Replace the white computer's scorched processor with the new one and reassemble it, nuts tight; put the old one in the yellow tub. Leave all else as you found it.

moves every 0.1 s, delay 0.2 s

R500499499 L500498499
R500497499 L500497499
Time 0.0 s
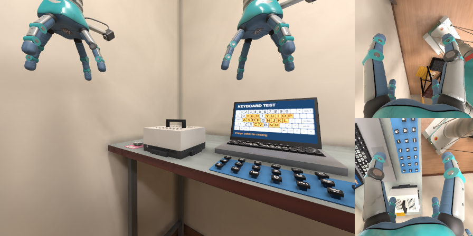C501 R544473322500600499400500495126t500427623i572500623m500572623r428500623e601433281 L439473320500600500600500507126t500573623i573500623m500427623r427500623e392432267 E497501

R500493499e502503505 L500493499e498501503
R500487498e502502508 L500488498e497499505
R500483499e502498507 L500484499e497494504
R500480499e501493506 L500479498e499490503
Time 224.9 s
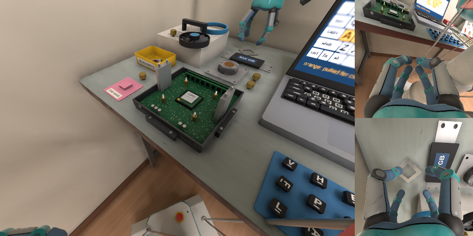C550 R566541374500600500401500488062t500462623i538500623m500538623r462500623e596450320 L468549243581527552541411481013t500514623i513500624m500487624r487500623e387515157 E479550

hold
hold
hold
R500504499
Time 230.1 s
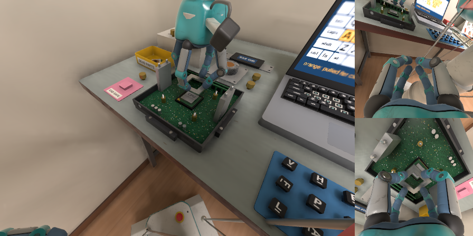C550 R508539309501600500422500563039t500475622i528500623m500528623r472500623e560436322 L468549243581527552541411481013t500514623i513500624m500487624r487500623e387515157 E479550

R499503499500501501500
hold
R501498500500500500500
hold
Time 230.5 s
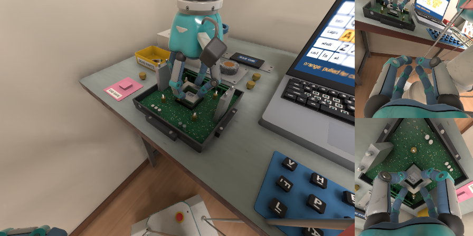C550 R507542307500600500423500564039t500475622i528500623m500528623r472500623e556438322 L468549243581527552541411481013t500514623i513500624m500487624r487500623e387515157 E479550

hold
R500503500
R500506500
R501507500
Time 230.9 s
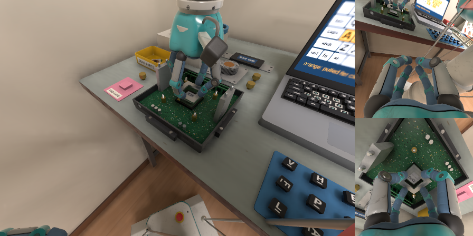C550 R507542307500600500423500564039t500475622i528500623m500528623r472500623e557438322 L468549243581527552541411481013t500514623i513500624m500487624r487500623e387515157 E479550

R500505500
R500504500
R500503500e494501499
Re496500499
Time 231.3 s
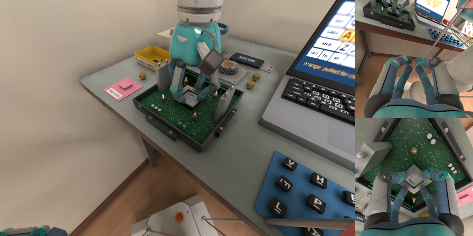C550 R507545307500600500423500564039t500475622i528500623m500528623r472500623e556440323 L468549243581527552541411481013t500514623i513500624m500487624r487500623e387515157 E479550

R500499500
hold
hold
R500501500t500525487i464500479m500463478r536500478
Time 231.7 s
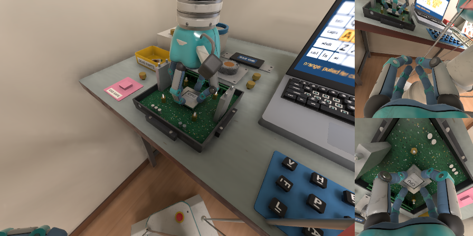C550 R507546307500600500423500564039t500475622i528500623m500528623r472500623e555441323 L468549243581527552541411481013t500514623i513500624m500487624r487500623e387515157 E479550

R500503500t500534475i453500461m500453460r547500460
R501505500t500535474i453500459m500452458r548500458
R501507500
R501509500
R500510500
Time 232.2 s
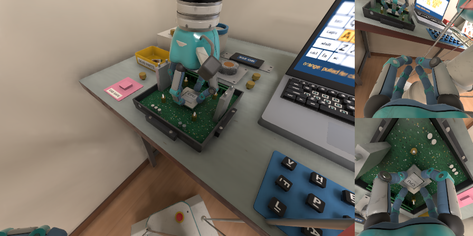C550 R507546307500600500423500564039t500475622i528500623m500528623r472500623e554441323 L468549243581527552541411481013t500514623i513500624m500487624r487500623e387515157 E479550

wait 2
R500507501
R500503501
R501500501
R501497500
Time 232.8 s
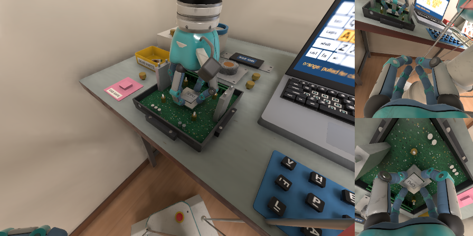C550 R507547307500600501423499564039t500475622i528500623m500528623r472500623e554441323 L468549243581527552541411481013t500514623i513500624m500487624r487500623e387515157 E479550

hold
hold
hold
R500496501t500532478i455500465m500455464r545500464
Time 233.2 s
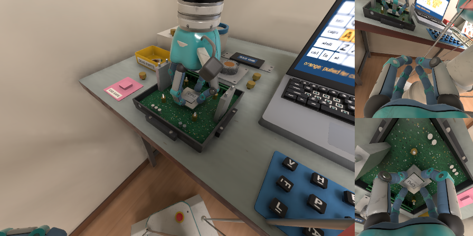C550 R507546307500600501423499564039t500475622i528500623m500528623r472500623e555441323 L468549243581527552541411481013t500514623i513500624m500487624r487500623e387515157 E479550

Rt500514492i474500486m500473486r527500486
Rt500490500i504500499m500504499r496500499
Rt500481501i517500500m500517500r483500500
Rt500478502i520500500m500520500r480500500
R501497499t500487501i516500501m500516501r484500501
R500497499i506500500m500506500r494500500
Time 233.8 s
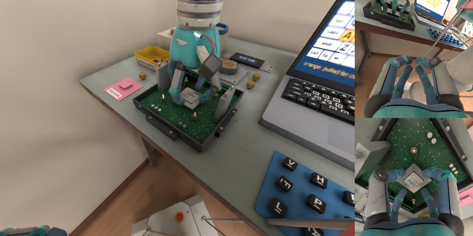C550 R507546307500600500423500564058t500463623i535500623m500535623r465500623e555441323 L468549243581527552541411481013t500514623i513500624m500487624r487500623e387515157 E479550

R500496499
R500491499
R501486499
R502480501500498500500
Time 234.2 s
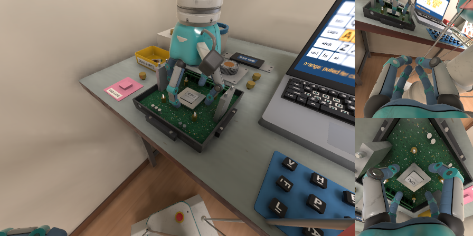C550 R507544307500600500423500564076t500455623i545500623m500545623r455500623e555440323 L468549243581527552541411481013t500514623i513500624m500487624r487500623e387515157 E479550

R503475503500495499500
R507476508500492500500e515483495
R513480514500489500500
R520488521500486500500
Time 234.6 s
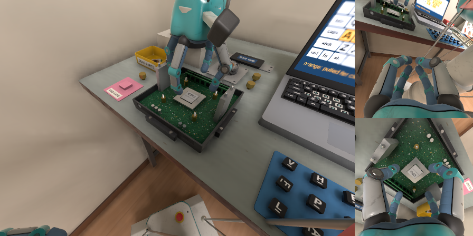C550 R508536308500600500420500560076t500455623i545500623m500545623r455500623e559435322 L468549243581527552541411481013t500514623i513500624m500487624r487500623e387515157 E479550

R523497525500484500500
R524503526500483500500
R523505526500482500500
R523506525501482500500
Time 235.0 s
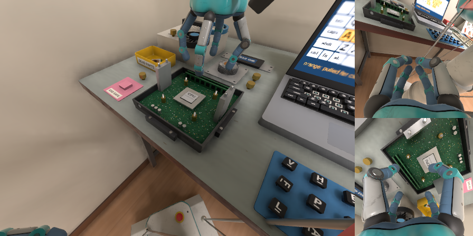C550 R516532318500600500409500541076t500455623i545500623m500545623r455500623e570432321 L468549243581527552541411481013t500514623i513500624m500487624r487500623e387515157 E479550

R523507525501482500500e519506499
R523506526500482500500
R524506526500483499500
R523507525501485500500
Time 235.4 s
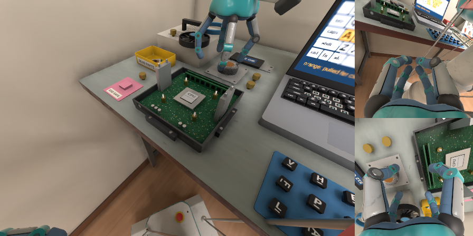C550 R527535329500600500401500515076t500455623i545500623m500545623r455500623e581435321 L468549243581527552541411481013t500514623i513500624m500487624r487500623e387515157 E479550

R519507522501488500500
R515506517500492500500
R510505512500495500500
R506503506500497500500
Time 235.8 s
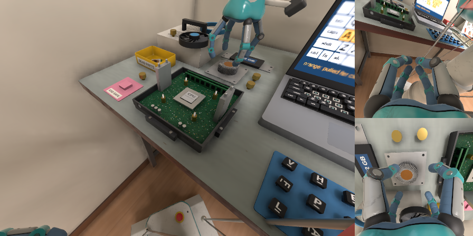C550 R536539340500600500400500495076t500455623i545500623m500545623r455500623e589440320 L468549243581527552541411481013t500514623i513500624m500487624r487500623e387515157 E479550

hold
hold
hold
hold
R500505499500501500500
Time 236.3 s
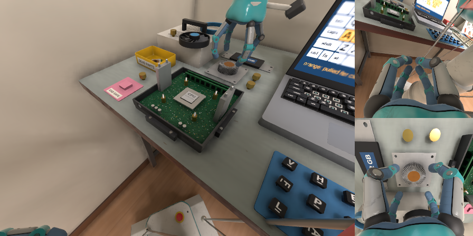C550 R538540342500600500400500491076t500455623i545500623m500545623r455500623e590441320 L468549243581527552541411481013t500514623i513500624m500487624r487500623e387515157 E479550

R500511499
R501515500e493506504
R501516500
R500513500
R500509499
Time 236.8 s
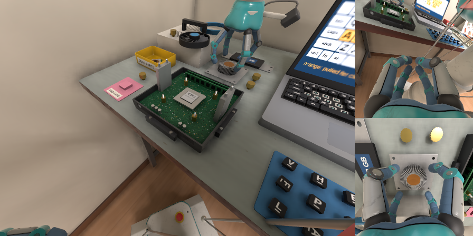C550 R539545342500600500400500492076t500455623i545500623m500545623r455500623e589444321 L468549243581527552541411481013t500514623i513500624m500487624r487500623e387515157 E479550

R500504499
hold
hold
Rt500504500i496500500m500496500r504500500
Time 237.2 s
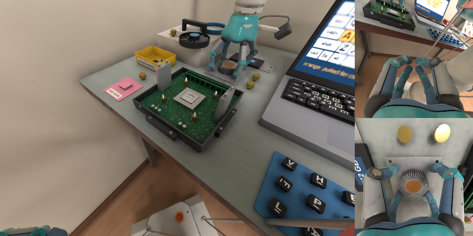C550 R539550342500600500400500492076t500455623i545500623m500545623r455500623e587446322 L468549243581527552541411481013t500514623i513500624m500487624r487500623e387515157 E479550

Rt500512500i488500500m500488500r512500500
Rt500512500i488500500m500488500r512500500
Rt500512500i488500500m500488500r512500500
Rt500502500i497500500m500497500r503500500
Rt500507498i490500498m500489497r511500497
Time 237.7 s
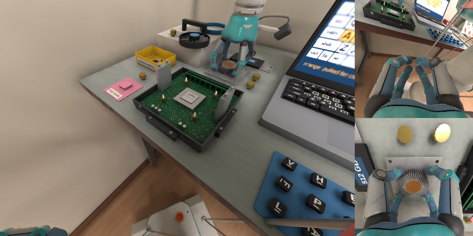C550 R539550342500600500400500492056t500466623i535500623m500535623r464500623e587446322 L468549243581527552541411481013t500514623i513500624m500487624r487500623e387515157 E479550

Rt500514495i481500494m500479493r520500493
Rt500517493i477500491m500475490r525500490
R500497500r524500491
R500492500t500516494
R499485499i479500492
R496480494t500515495
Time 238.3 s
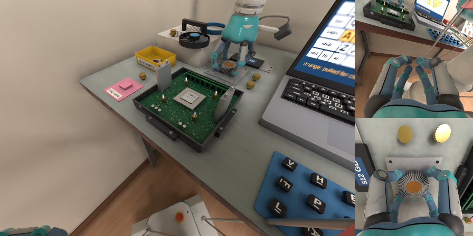C550 R539550342500600500400500492052t500468622i532500622m500533623r466500623e587446322 L468549243581527552541411481013t500514623i513500624m500487624r487500623e387515157 E479550

R491476489
R484477482
R477480474
R472484467e478486501
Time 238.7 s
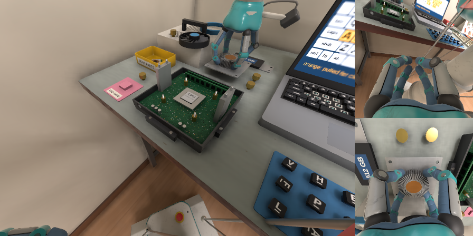C550 R537542340500600500400500492052t500468622i532500622m500533623r466500623e588442321 L468549243581527552541411481013t500514623i513500624m500487624r487500623e387515157 E479550

R468486463e471485501
R466487462e469490502
R467489463e469494502
R471492466500499500500e469495501
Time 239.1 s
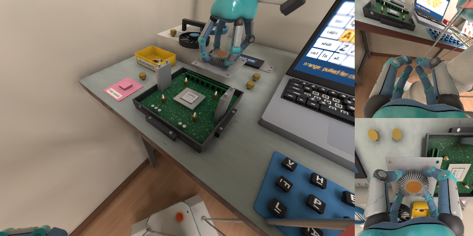C550 R524535326500600500400500492052t500468622i532500622m500533623r466500623e580436321 L468549243581527552541411481013t500514623i513500624m500487624r487500623e387515157 E479550

R475495470e469496499
R480501476
R484507483
R491510490
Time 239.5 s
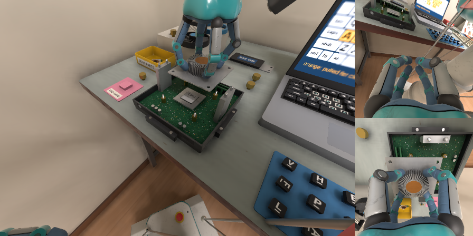C550 R511532312500600500400500491052t500468622i532500622m500533623r466500623e566433321 L468549243581527552541411481013t500514623i513500624m500487624r487500623e387515157 E479550

R497509496
R500505499m499476491
Rm499476491
Rm499476491
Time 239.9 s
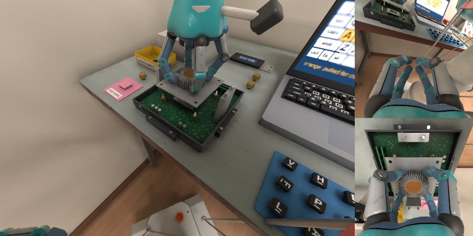C550 R507537307500600500400500491052t500468622i532500622m500533623r466500623e559436322 L468549243581527552541411481013t500514623i513500624m500487624r487500623e387515157 E479550

Rm498476491
Rm498476491
R501500499m498476491
R501503499m498476491
R501504499m498476491
R500504499m498476491
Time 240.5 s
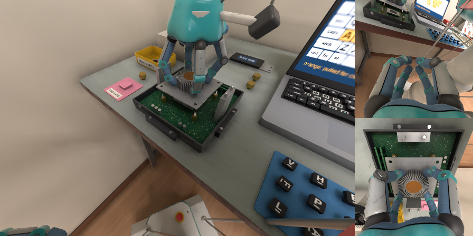C550 R507537307500600500400500491052t500468622i532500622m500533623r466500623e559437322 L468549243581527552541411481013t500514623i513500624m500487624r487500623e387515157 E479550

R500507499m498476491
R500509499m498476491
R501509499m498476491
R501507500m498476491
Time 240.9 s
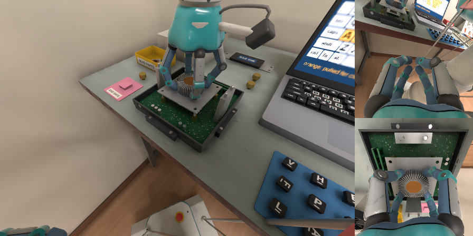C550 R507541307500600500400500491052t500468622i532500622m500533623r466500623e558439323 L468549243581527552541411481013t500514623i513500624m500487624r487500623e387515157 E479550

R500504500m498476491
Rm498476491
Rm498476491
Rm498476491
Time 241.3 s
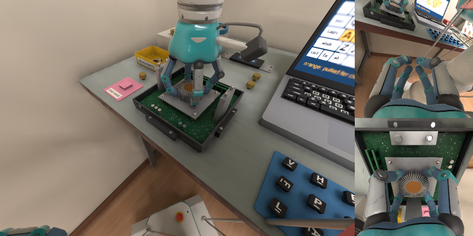C550 R507544307500600500400500491052t500468622i532500622m500533623r466500623e557441324 L468549243581527552541411481013t500514623i513500624m500487624r487500623e387515157 E479550

Rt500512497i484500495m498482494r519500494
Rt500504499i494500499m499494499r507500499
Rt500499500i501500500m500501500r499500500
R501499500t500498500i502500500m500502500r498500500
Rt500497500i503500500m500503500r497500500
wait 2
R500498499
R500495499t500499500i502500500m500501500
R500490499t500498500
R501485500e503488497
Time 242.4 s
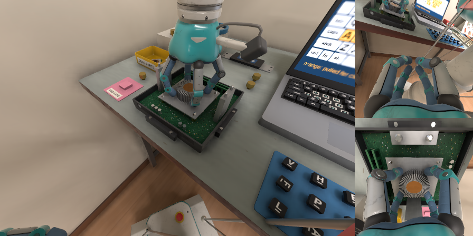C550 R507544307500600500400500491060t500464623i536500623m500537623r463500623e557441324 L468549243581527552541411481013t500514623i513500624m500487624r487500623e387515157 E479550

R500478502
R499473507
R497473517i501500500
R496476528
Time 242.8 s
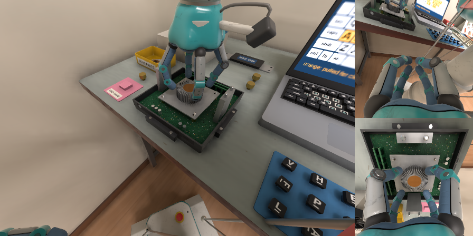C550 R507538307500600500400500491062t500462623i537500623m500538623r462500623e559437322 L468549243581527552541411481013t500514623i513500624m500487624r487500623e387515157 E479550

R493482540
R492489548e504506502
R492493552e499509503
R491495553
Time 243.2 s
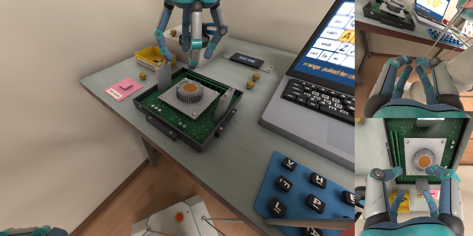C550 R505528319500600500400500491062t500462623i538500623m500538623r462500623e564434322 L468549243581527552541411481013t500514623i513500624m500487624r487500623e387515157 E479550

R491495553
R492495553
R492495550e484516503
R492495545e480516502
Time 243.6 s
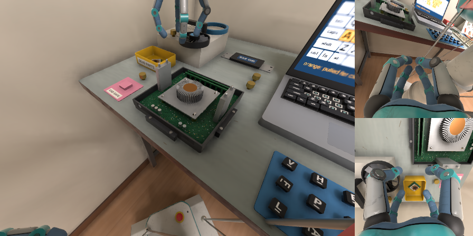C550 R501526343500600500400500491062t500462623i538500623m500538623r462500623e563440323 L468549243581527552541411481013t500514623i513500624m500487624r487500623e387515157 E479550

R494497539e481517501
R495499533e482518500
R496501525e483514499
R497504517e487514499
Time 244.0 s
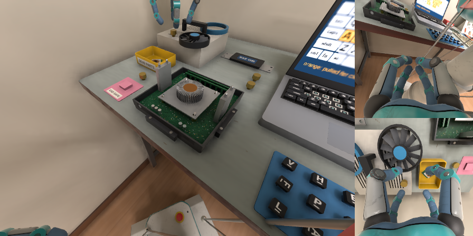C550 R499525362500600499400500491062t500462623i538500623m500538623r462500623e555447325 L468549243581527552541411481013t500514623i513500624m500487624r487500623e387515157 E479550

R499503509e493508499
Re499501499
hold
hold
